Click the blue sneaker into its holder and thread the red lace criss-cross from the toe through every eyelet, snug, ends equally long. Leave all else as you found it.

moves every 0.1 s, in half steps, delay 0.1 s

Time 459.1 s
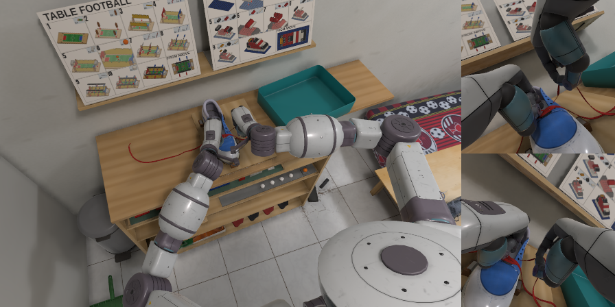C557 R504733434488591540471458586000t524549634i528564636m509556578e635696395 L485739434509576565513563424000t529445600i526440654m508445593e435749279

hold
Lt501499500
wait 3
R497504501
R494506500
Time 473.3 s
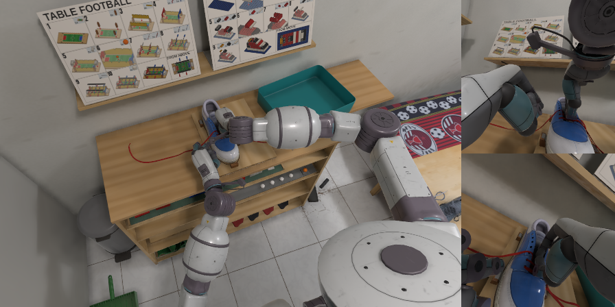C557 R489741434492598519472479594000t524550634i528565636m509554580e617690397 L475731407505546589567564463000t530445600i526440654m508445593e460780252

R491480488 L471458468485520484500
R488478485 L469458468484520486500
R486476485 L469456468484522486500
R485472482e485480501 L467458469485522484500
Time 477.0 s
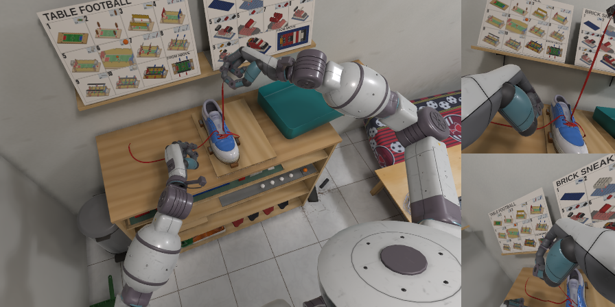C557 R492655416419553476462483591000t524550634i528565636m509556578e649684393 L465715394538558572563540434000t530445600i526440654m508445593e423747240

hold
hold
hold
hold
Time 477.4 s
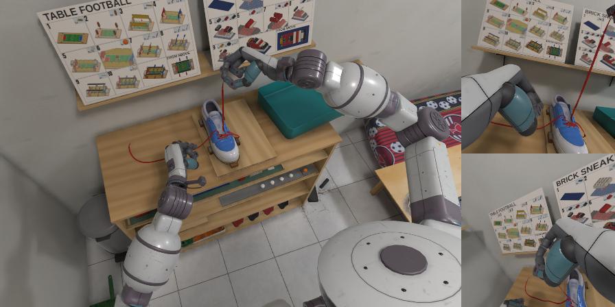C557 R492655416419553476462483591000t524550634i528565636m509556578e649684393 L465715394538558572563540434000t530445600i526440654m508445593e423747240

R501462492
R503424486
R502402482e479444505
R500406481e480438503
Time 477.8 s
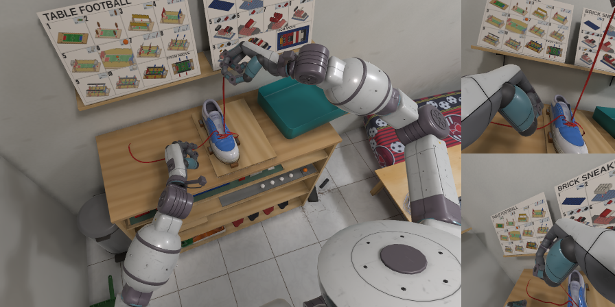C557 R493647415419553476462483591000t524550634i528565636m509556578e647680394 L465715394538558572563540434000t530445600i526440654m508445593e423747240

R500412481
R503422486
R501442490
R500458494
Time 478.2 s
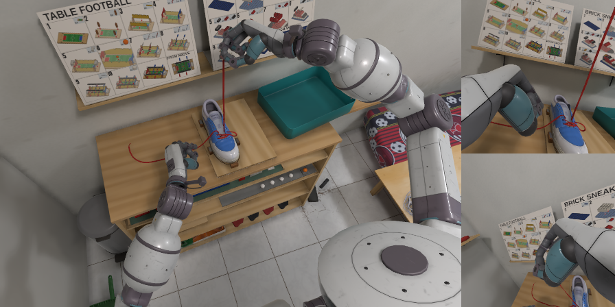C557 R493629411419553476462483591000t524550634i528565636m509556578e643669394 L465715394538558572563540434000t530445600i526440654m508445593e424747240

R500470494
R501472496
R501482498
hold
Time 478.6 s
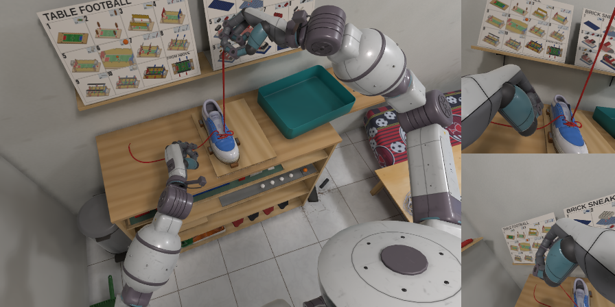C557 R493621410419553476462483591000t524550634i528565636m509556578e641665394 L465715394538558572563540434000t530445600i526440654m508445593e424747240

hold
hold
hold
hold
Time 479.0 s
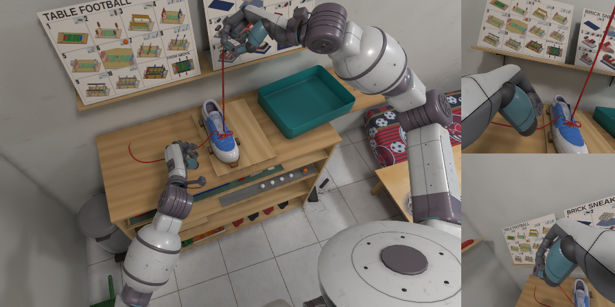C557 R493620410419553476462483591000t524550634i528565636m509556578e641665394 L465715394538558572563540434000t530445600i526440654m508445593e424747240

hold
hold
hold
hold
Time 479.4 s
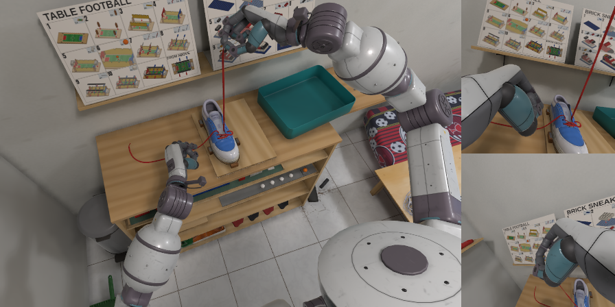C557 R493620410419553476462483591000t524550634i528565636m509556578e641665394 L465715394538558572563540434000t530445600i526440654m508445593e424747240

hold
hold
hold
hold
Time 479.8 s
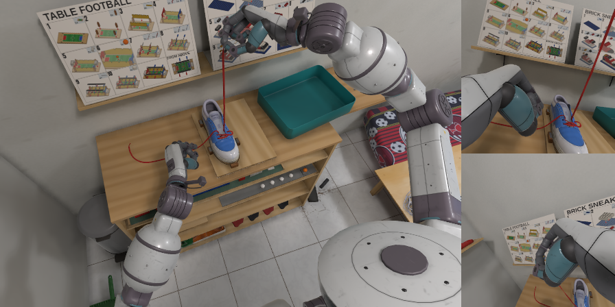C557 R493620410419553476462483591000t524550634i528565636m509556578e641665394 L465715394538558572563540434000t530445600i526440654m508445593e424747240

hold
hold
hold
hold
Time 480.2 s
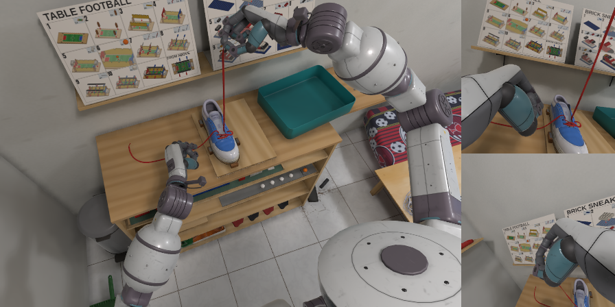C557 R493620410419553476462483591000t524550634i528565636m509556578e641665394 L465715394538558572563540434000t530445600i526440654m508445593e424747240

hold
hold
hold
R501488498
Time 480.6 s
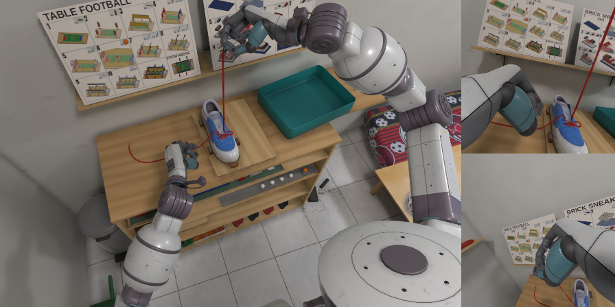C557 R493620410419553476462483591000t524550634i528565636m509556578e641665394 L465715394538558572563540434000t530445600i526440654m508445593e424747240

R499476496
R500470494e494474498
R500474494
R501484496
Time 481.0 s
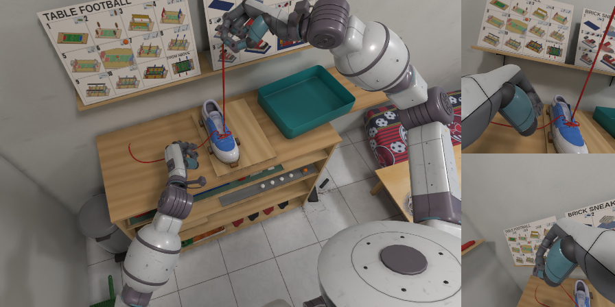C557 R493616409419553476462483591000t524550634i528565636m509556578e640662394 L465715394538558572563540434000t530445600i526440654m508445593e423747240

hold
hold
hold
hold
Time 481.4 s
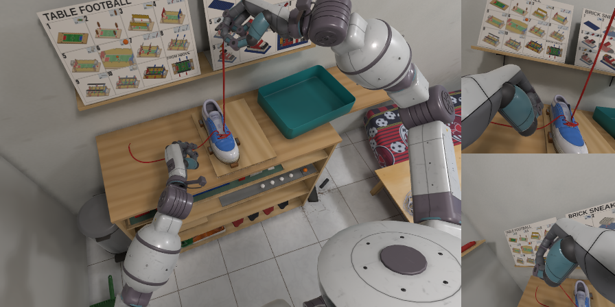C557 R493615409419553476462483591000t524550634i528565636m509556578e640661394 L465715394538558572563540434000t530445600i526440654m508445593e423747240

hold
hold
hold
hold
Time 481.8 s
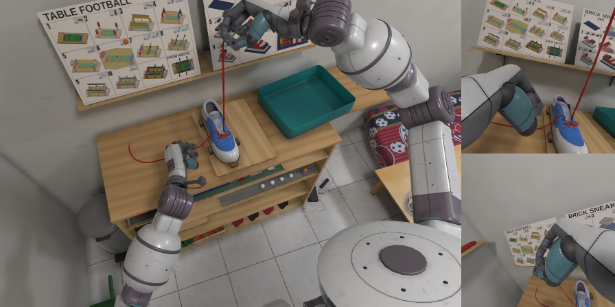C557 R493615409419553476462483591000t524550634i528565636m509556578e640661394 L465715394538558572563540434000t530445600i526440654m508445593e423747240

hold
hold
hold
hold
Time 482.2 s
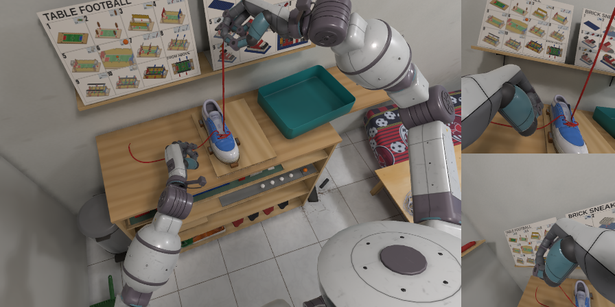C557 R493615409419553476462483591000t524550634i528565636m509556578e640661394 L465715394538558572563540434000t530445600i526440654m508445593e423747240

hold
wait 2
R500494500
R501486498
R499484496
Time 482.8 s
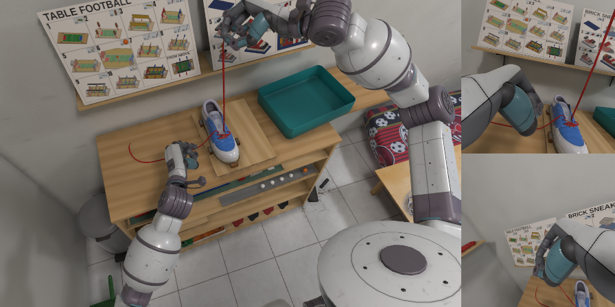C557 R493614409419553476462483591000t524550634i528565636m509556578e640661394 L465715394538558572563540434000t530445600i526440654m508445593e423747240

R499486496
R501490498
hold
hold
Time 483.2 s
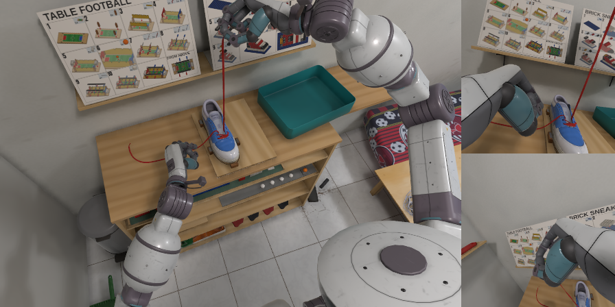C557 R493611408419553476462483591000t524550634i528565636m509556578e639659394 L465715394538558572563540434000t530445600i526440654m508445593e423747240

hold
hold
hold
hold
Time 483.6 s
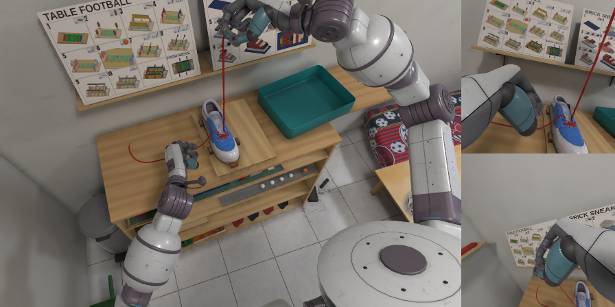C557 R493611408419553476462483591000t524550634i528565636m509556578e639659394 L465715394538558572563540434000t530445600i526440654m508445593e423747240

hold
hold
hold
hold
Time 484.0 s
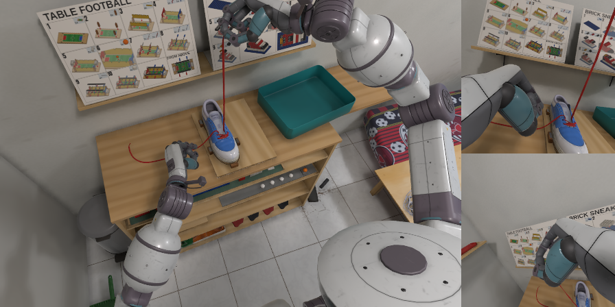C557 R493611408419553476462483591000t524550634i528565636m509556578e639659394 L465715394538558572563540434000t530445600i526440654m508445593e423747240

Li500499500
Lt499499509i498490503
Lt497508533i496467505
Lt494537551i496450503
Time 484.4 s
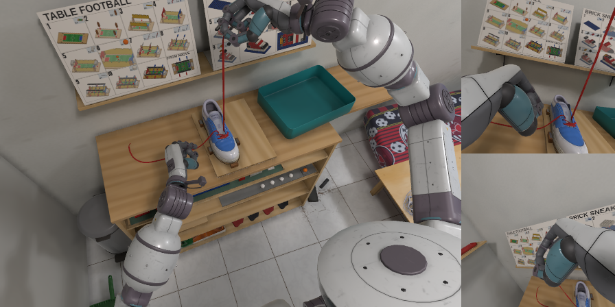C557 R493611408419553476462483591000t524550634i528565636m509556578e639659394 L465715394538558572563540434000t530445601i526438654m508445593e423747240

Lt493560543i498443497
Lt494559520
Lt497535501i500480495
Lt499515497
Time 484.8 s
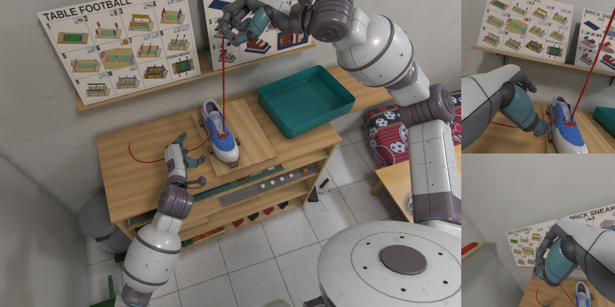C557 R493611408419553476462483591000t524550634i528565636m509556578e639659394 L465715394538558572563540434067t522499655i522377655m508445593e423747240

hold
Lt500503499
hold
R494506500498500499500 L497498501499506497500t500494501i500503500
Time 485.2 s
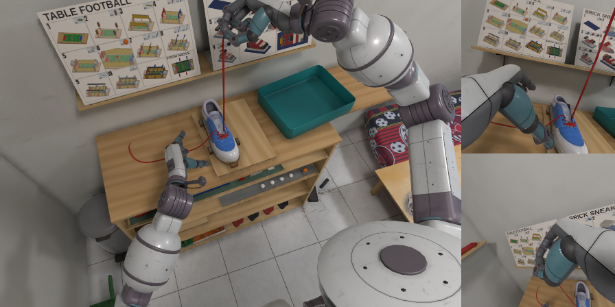C557 R493611408419553476462483591000t524550634i528565636m509556578e639659394 L465715394538558572563540434083t521513652i522374654m508445593e423747240

R476522496494500500500 L487490500494520494500t500490501i500507500
R461536490489500500500 L477482498488532492500t500488501i500509500e435388474
R453542489489500500500 L470478496485536488500t500489500i500509499e430366475
R457540491489500500500 L470476496485536488500t500489500i500508499
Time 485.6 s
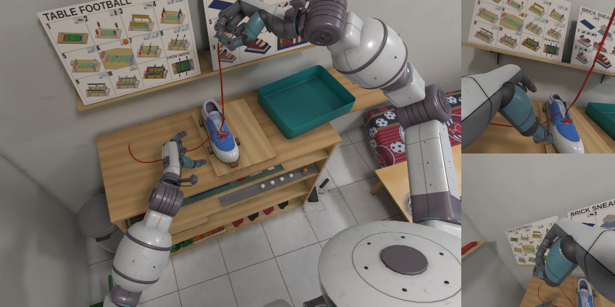C557 R489615407419552474462487592000t524550634i528565636m509556578e636660395 L464714394548560564556535425069t522504653i522383655m508445593e417736238

R464538493489500500500 L471478498485534488500t499489500i499509500e471434504
R469536493489500502500 L474476501487534489500t500490499i500510496e492480523
R470540496489500502500 L478476503488536487500t501490493i501511490e509518546
R473552499489500502500 L478468503483544481500t502488485i502510485e524544581
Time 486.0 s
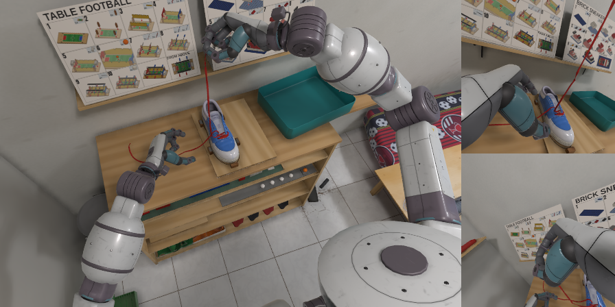C557 R481623405419549470462494592000t524550634i528565636m509556578e631664396 L459710392566561543537523410050t521491653i521395654m508445593e410721239

R480568503489500502500 L480462503482552474500t502490483i502509485e528542606
R498578512492500504500 L486454503486544457500t501494487i502509490
R519578519496500505500e537554498 L494450504491526442500t501494494i502509496
R536574519498500506500e555556494 L504450506493516432500t500492497i501510499
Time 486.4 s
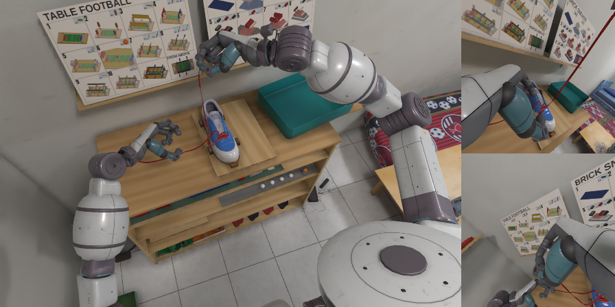C557 R477636406418546466462500593000t524550634i528565636m509556578e630673397 L455701391587548513510509401030t524477636i524409636m508445593e415729256

R540574519498500506500e558558491 L516448510493512430500t500490499i501510500
R541578523498500506500 L525452524499508432500i501505500
R535574525 L537456539507502432500t500494500i500505500
R522548516497498501500 L551460554514494433500t500494500i500503500
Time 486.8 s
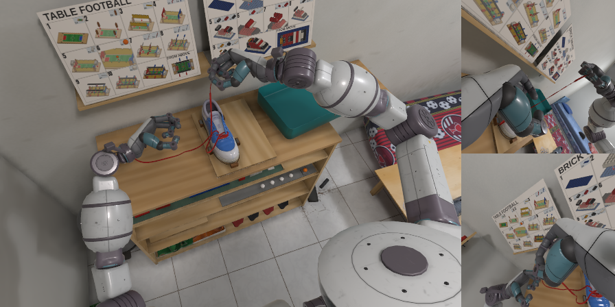C557 R485652410416542466462500593000t524550634i528565636m509556578e642685395 L458688393600503503503503400014t524468633i526420635m508445593e422740264

R507516505 L561460562515490435500t500503499i500502499
R501500498500500500500 L564464559516490438500t501500498i501505498m500500497
L564468553515492440500t500501500i500501500m501500500e624586564
L565476538511496446500t500497501i500500501m500500501
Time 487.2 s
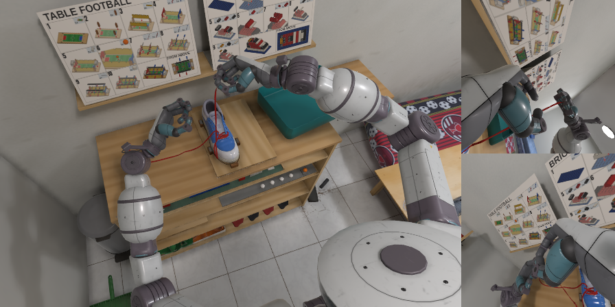C557 R487658412416541465462500592000t524550634i528565636m509556578e645689394 L468678405591459505510511401011t524466633i526423635m508445592e442758277

L564482523507502451500t500496501m500500502
R500500500 L561486513505504455500t500498499i500501499
L554486509504504459500t501496498i501505498m500500497e601544528
L534490506503504474500t500499500i500499500m500500501e559524515
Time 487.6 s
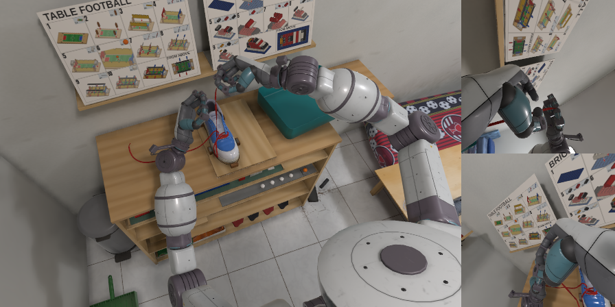C557 R487658412416541465462500592000t524550634i528565636m509556578e645689394 L480673410571430502514512402007t524462633i526423635m508446593e466772287

L514498503m500500501
hold
hold
hold
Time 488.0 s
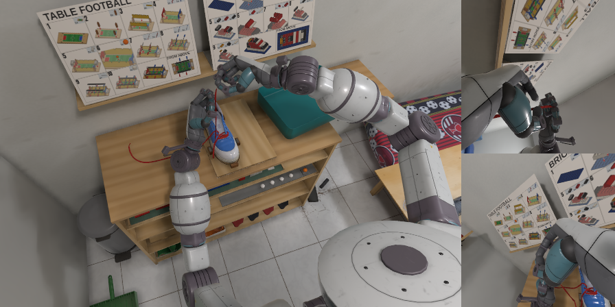C557 R487658412416541465462500592000t524550634i528565636m509556578e645689394 L483671411562422499514512402006t525461633i527423635m508446593e474775289

hold
L503500499
L503500499
hold
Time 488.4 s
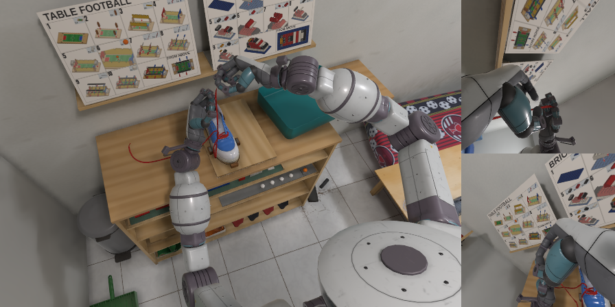C557 R487658412416541465462500592000t524550634i528565636m509556578e645689394 L484671411562422499514512402007t524461633i526422635m508446593e474775289

hold
hold
hold
hold
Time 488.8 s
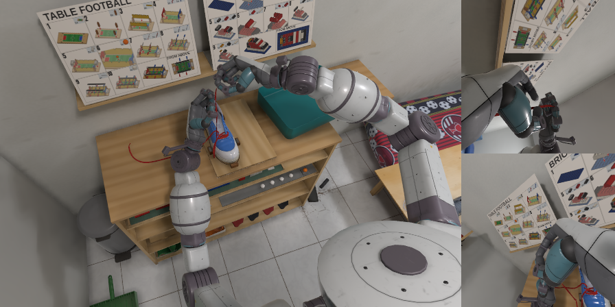C557 R487658412416541465462500592000t524550634i528565636m509556578e645689394 L484671411562422499514512402007t524461633i526422635m508446593e474775289

hold
hold
hold
hold
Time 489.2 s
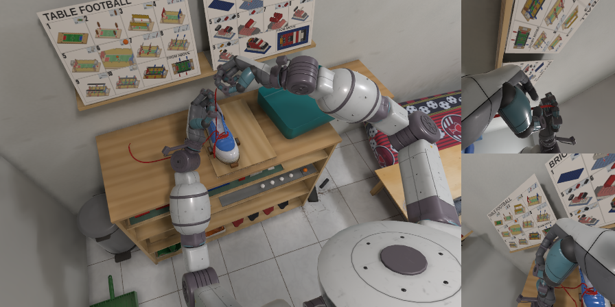C557 R487658412416541465462500592000t524550634i528565636m509556578e645689394 L484671411562422499514512402007t524461633i526422635m508446593e474775289

hold
hold
hold
hold
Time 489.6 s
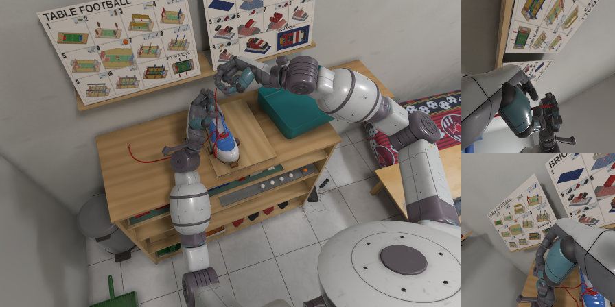C557 R487658412416541465462500592000t524550634i528565636m509556578e645689394 L484671411562422499514512402007t524461633i526422635m508446593e474775289

hold
L506488502
L511478506
L513472507
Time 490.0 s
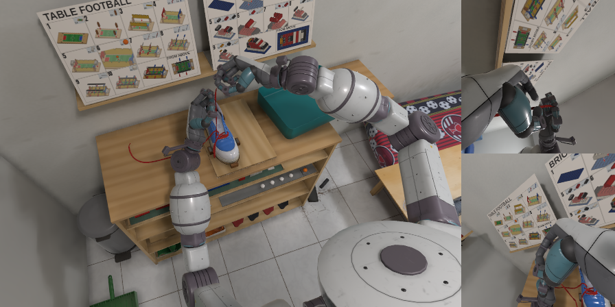C557 R487658412416541465462500592000t524550634i528565636m509556578e645689394 L484671411562422499514512402007t524461633i526422635m508446593e473775289

L513476505
L510482501
L505490498
L503496497
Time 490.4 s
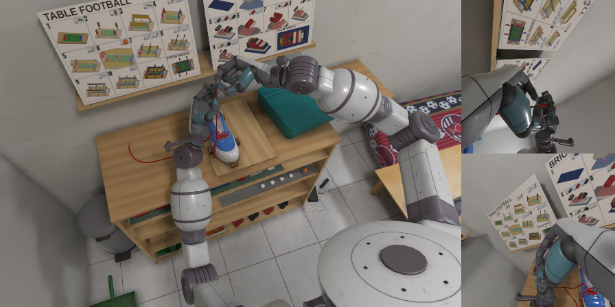C557 R487658412416541465462500592000t524550634i528565636m509556578e645689394 L487665412562422499514512402007t524461633i526422635m508446593e473773291

hold
hold
Lt500498500i500501500
Lt499495500i500505500
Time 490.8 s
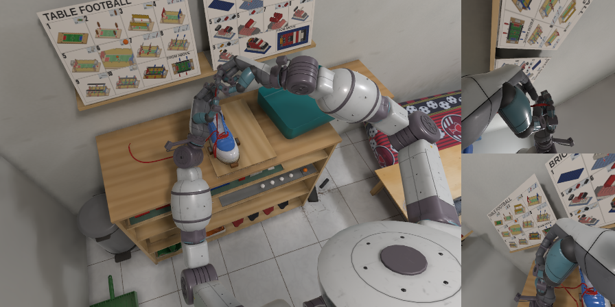C557 R487658412416541465462500592000t524550634i528565636m509556578e645689394 L487665412562422499514512402007t524461633i526422635m508446593e472773291

hold
Lt500496500i501505500
Lt500497500i500505500
Li500505500
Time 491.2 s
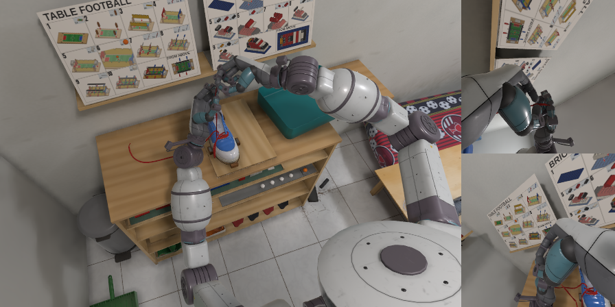C557 R487658412416541465462500592000t524550634i528565636m509556578e645689394 L487665412562422499514512402000t524456633i527427635m508446593e472773291

Lt500497500i500505500
Lt500497500i500505500
Lt500496500i500505500
Lt500496500i501505499
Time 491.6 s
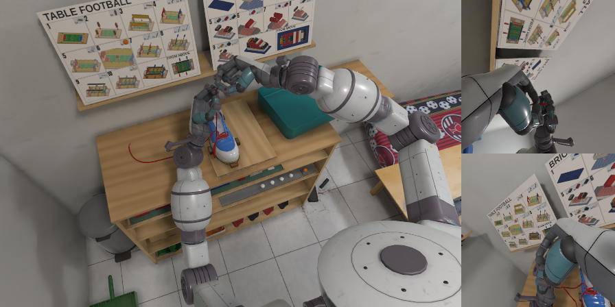C557 R487658412416541465462500592000t524550634i528565636m509556578e645689394 L487665412562422499514512402000t524454633i527433636m508446593e472773291

Lt500495499i501505498
Lt500498499i500501499
Lt500498498i500503498m500500499
Lt501496497i501505497m500500496
Lt501494496i501507496
L498500499t501494497m500500496
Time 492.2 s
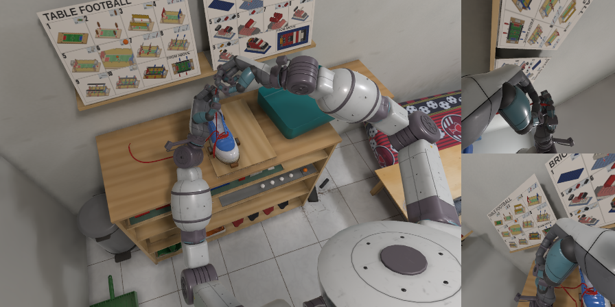C557 R487658412416541465462500592000t524550634i528565636m509556578e645689394 L487665412562422499514512402000t524452633i528435635m508445591e472773291

Lm500500496
Lm500500496
Lm500500496
Lm500500496
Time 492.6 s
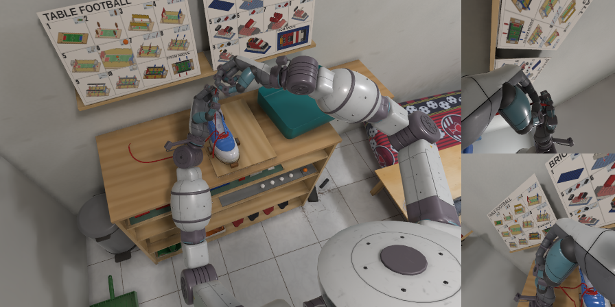C557 R487658412416541465462500592000t524550634i528565636m509556578e645689394 L487665411562422499514512402000t524451633i528436635m509445586e472773291

Lm500500496
Lm500500496
Lt500493497i501506497m500500497
Lt501491496i502508495m500499497
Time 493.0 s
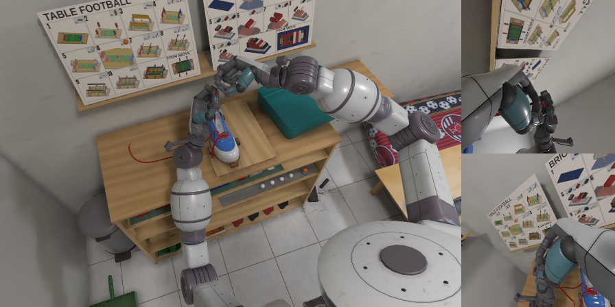C557 R487658412416541465462500592000t524550634i528565636m509556578e645689394 L487665411562422499514512402000t524451633i528436635m509445581e472773291

Lt501490495i502509495
Ri502489493
hold
hold
hold
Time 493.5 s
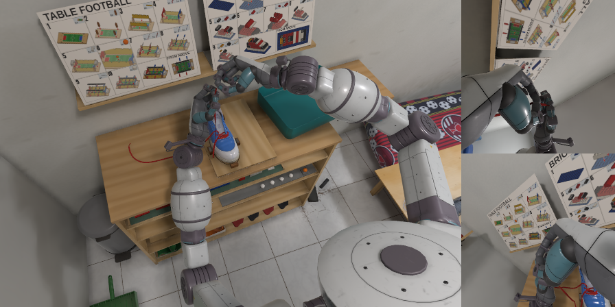C557 R487658412416541465462500592000t524550634i528565636m509556578e645689394 L487665411562422499514512402000t525450633i529436635m509444579e472773291

hold
hold
hold
R502500501497500490500t502511494 L494496498497498520500t501490495i501510494
R503498499494500481500t502512493i503488492 L491492495491498542500
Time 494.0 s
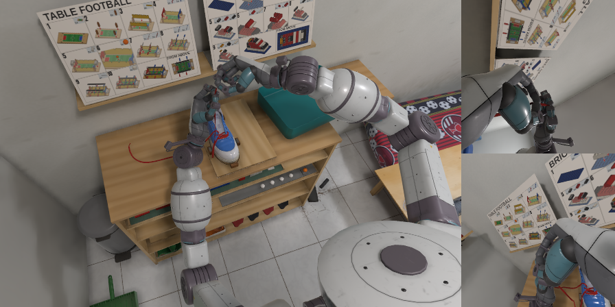C557 R487658412416541465462500592000t524550634i528565636m509556578e645689394 L487665411562422499514512402000t525450633i529436635m509444579e472773291

R499496496494498476500 L484488492489498554500e348410467
R498496495494498475500 L486490491489500555500t501489495e357398468
R501496498494496475500 L487490493490500556500e370392470
R502496501494496476500 L489490494490498556500
